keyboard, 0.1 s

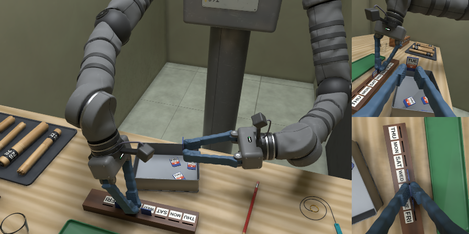R -100 572 412, 24 95 -17, -26 -11 -96, 1. L 31 493 509, -99 12 5, 5 0 100, 18. Camera 613, 0 61 79, 100 0 0

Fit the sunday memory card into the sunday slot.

R> r1 x1 L> x3
